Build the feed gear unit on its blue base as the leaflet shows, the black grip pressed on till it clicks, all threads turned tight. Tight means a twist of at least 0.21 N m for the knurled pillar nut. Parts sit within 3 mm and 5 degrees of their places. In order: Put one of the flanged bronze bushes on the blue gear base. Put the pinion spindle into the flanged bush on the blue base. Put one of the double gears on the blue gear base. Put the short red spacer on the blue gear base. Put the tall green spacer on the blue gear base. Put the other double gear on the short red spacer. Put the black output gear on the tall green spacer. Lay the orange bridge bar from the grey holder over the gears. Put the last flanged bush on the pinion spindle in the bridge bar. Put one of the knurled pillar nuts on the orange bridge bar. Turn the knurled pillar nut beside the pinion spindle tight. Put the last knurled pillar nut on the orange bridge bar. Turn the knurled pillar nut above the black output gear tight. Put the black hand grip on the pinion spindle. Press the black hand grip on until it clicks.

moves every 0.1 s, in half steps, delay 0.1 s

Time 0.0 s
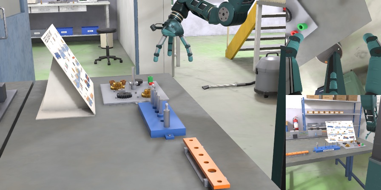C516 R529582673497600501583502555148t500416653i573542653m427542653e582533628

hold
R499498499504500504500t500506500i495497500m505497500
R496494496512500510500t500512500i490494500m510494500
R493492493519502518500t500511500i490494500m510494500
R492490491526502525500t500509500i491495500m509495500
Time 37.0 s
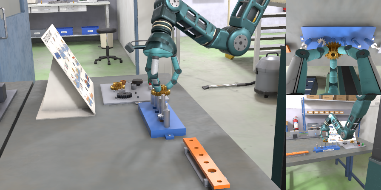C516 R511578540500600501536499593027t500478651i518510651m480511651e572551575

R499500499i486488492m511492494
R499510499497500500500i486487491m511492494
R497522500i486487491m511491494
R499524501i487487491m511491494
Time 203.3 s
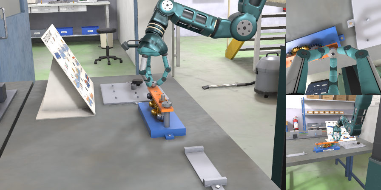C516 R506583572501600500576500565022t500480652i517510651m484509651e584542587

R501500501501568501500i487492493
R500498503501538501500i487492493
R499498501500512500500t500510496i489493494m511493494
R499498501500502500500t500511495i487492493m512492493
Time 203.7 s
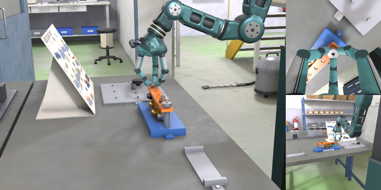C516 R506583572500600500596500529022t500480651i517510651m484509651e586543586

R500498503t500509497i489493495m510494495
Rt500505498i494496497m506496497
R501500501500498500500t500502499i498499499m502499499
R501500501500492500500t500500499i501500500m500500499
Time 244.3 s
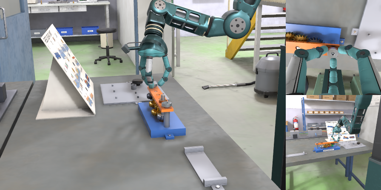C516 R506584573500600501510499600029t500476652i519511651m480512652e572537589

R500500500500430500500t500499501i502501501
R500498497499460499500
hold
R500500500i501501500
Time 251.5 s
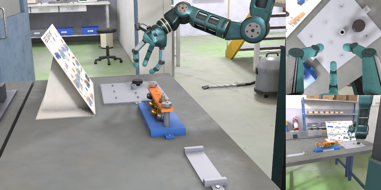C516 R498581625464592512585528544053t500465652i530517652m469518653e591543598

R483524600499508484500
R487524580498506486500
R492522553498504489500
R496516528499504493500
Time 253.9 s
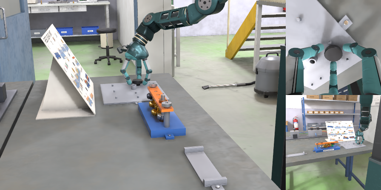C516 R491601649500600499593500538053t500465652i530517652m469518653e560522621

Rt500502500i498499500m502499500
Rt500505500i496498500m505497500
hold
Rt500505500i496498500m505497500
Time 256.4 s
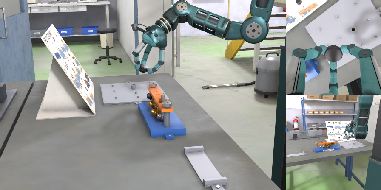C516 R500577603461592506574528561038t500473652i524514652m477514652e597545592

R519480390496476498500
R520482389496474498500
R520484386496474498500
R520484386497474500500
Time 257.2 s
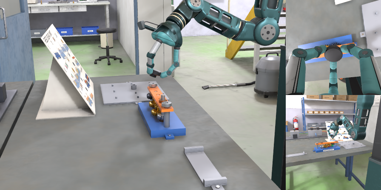C516 R509571553466593488547528584038t500473652i524514652m477514652e597545586

R514500392508476471500
R511504406513480464500
R509510427514484465500
R506514451512490472500i485490493m514491494
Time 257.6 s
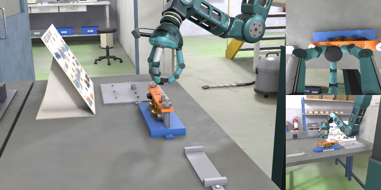C516 R512572532491599494538509592038t500473652i524514652m477514652e581540576

R505514473509494481500i485490493m514491494
R503506489i485490493m515491494
Ri485490493m515490494
Ri485490493m515490493
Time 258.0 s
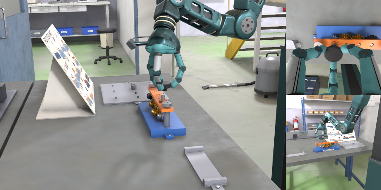C516 R513574529500600498536502593038t500473652i524514652m476514652e576537573

Ri485490493m515490493
Ri485490493m515490493
Ri485490493m515490493
R499508501499500499500i485490493m515490493
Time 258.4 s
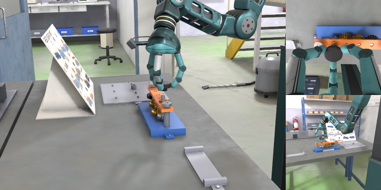C516 R513574529500600498536502593038t500473652i524514652m476514652e576538573

R497518503499500496500i486490493m514490493
R497522503i486490493m514490493
R497520500i486490493m514490493
R500518500i486490493m514490493
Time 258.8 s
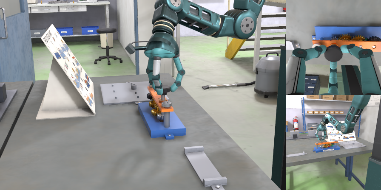C516 R512579529502600497536502593038t500473652i524514652m476514652e576538574

R501516499i486490493m514490493
Ri486490493m514490493
R500502500i486490493m514490493
Ri486490493m514490493
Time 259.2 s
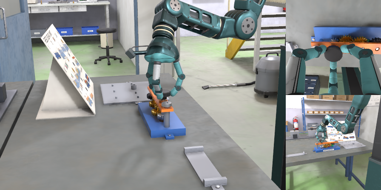C516 R513580529502600497536502593038t500473652i524514652m477514652e576538574

Ri486490493m514490493
Ri486490493m514490493
Rt500508497i491494496m509494496
R500498500t500501500i498499500m502499500
Rt500499500i501500500m499500500
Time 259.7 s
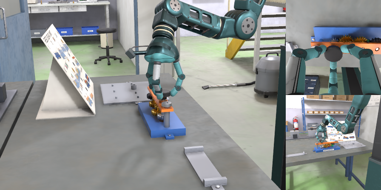C516 R513580529502600497536502593040t500472652i525514652m476514653e577538574

R500496500t500498500i501501500m499501500
R500494500t500498500i501501500m499501500
R500486500t500498500i501501500m499501500
R500480500
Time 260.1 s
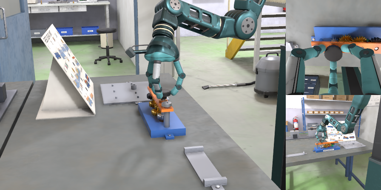C516 R513579529502600497536502593044t500469652i526515652m474515653e576538574

R500480500m498501500
R500484503t500499500
Ri501501500
hold
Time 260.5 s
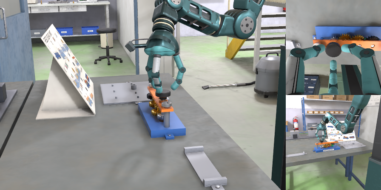C516 R512575529501600497536502593047t500468652i527516652m473516653e575537573

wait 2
R500498500t500501500i499499500m502499500
Rt500505500i496498500m505497500
R500498500
R500498500t500505500i496498500m505497500
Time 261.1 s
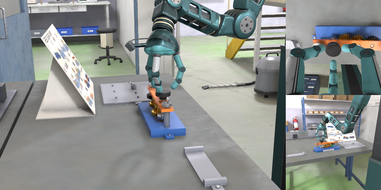C516 R512575529502600497536502593042t500471652i526515652m475514653e575537573

Rt500505500i496498500m505497500
Rt500505500i496498500m505497500
Rt500505500i496498500m505497500
Rt500505500i496498500m505497500
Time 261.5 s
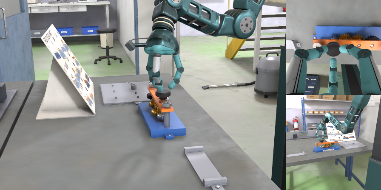C516 R512575529502600497536502593030t500477652i521512652m481511653e575537573

R500502500t500505500i496498500m505497500
Rt500505500i496498500m505497500
R500504500t500505500i496498500m505497500
R500504500t500505500i496498500m505497499
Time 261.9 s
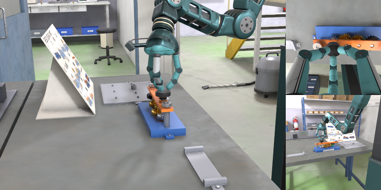C516 R512575529502600497536502593018t500483652i517510652m487508653e575537573

R500504500t500505500i496498500m505497499
R500504500t500505500i496498500m505497500
R500508500t500505500i496498500
R501512499t500505500i496498500m504498500
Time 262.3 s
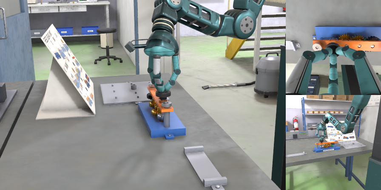C516 R512576529501600497536502593005t500490653i512507652m493504653e575537573

R501516499t500505500i496498500m503498500
R501522499i496498500
R501528499i496498500
R500532500i495497500
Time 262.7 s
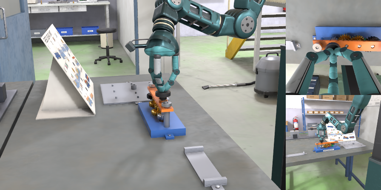C516 R512576529500600497536503593000t500492653i509505653m494504653e576537573

R501536499
R501540499t500510495i490494494m511494494
Rt500518490i481489487m520488486
R501540499t500524485i474485479m528484478
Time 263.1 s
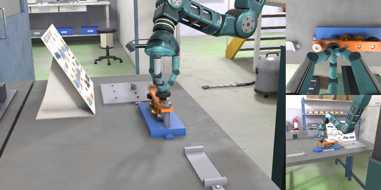C516 R512576529500600496536504593000t500493653i507504652m494504653e576537573

hold
Rt500522486
R503536503t500521487i476486481m526485480
R503524503t500506494i490494491m512493490
R503512503t500475501i518510501m482510501
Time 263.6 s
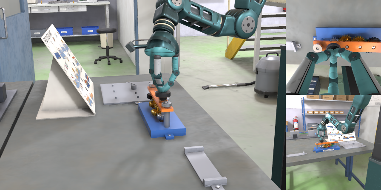C516 R512576529500600496536504593000t500494652i506504652m495503652e576537574

R503498500t500456501i537521501m461522501
R503482500t500456502i540523502m460523502
R507470505t500467499i536521499m465520499
R518458511498500504500t500489499i515509499m486508499
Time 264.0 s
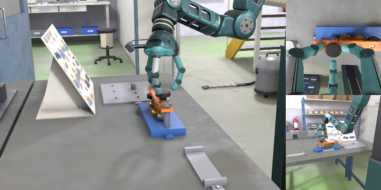C516 R513574529502600497536502593077t500452653i540523653m460523653e575537573

R537444523492502515500t500498500i503502500m496502500
R555434533488502525500m502499501
R568436541485500531500m502499500
R570448544483500532500i498499500
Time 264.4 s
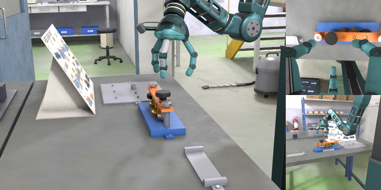C516 R521562535488599490536513592093t500446652i548528652m452528653e589543580

R557472535486500526500
R537492523491500519500
R517502509495500510500
hold
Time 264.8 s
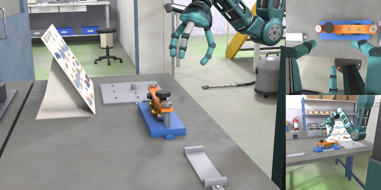C516 R532556541470593481532529590091t500446653i547527652m453527652e605546587

R496502498500500500500
hold
R501500501
hold
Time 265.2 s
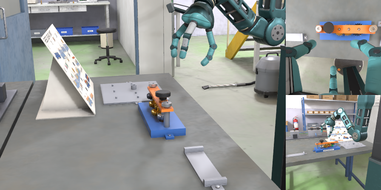C516 R531556541470593481532529590091t500446653i547527652m453527652e605546587

hold
hold
hold
hold
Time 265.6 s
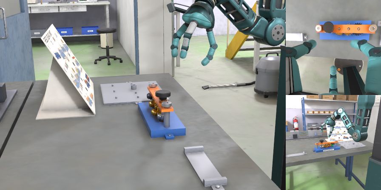C516 R532556541470593481532529590091t500446653i547527652m453527652e605546587

hold
hold
hold
hold
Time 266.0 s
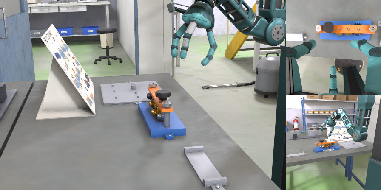C516 R532556541470593481532529590091t500446653i547527652m453527652e605546587

hold
hold
hold
hold
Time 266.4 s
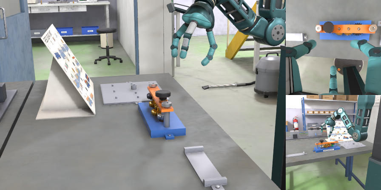C516 R532556541470593481532529590091t500446653i547527652m453527652e605546587

done
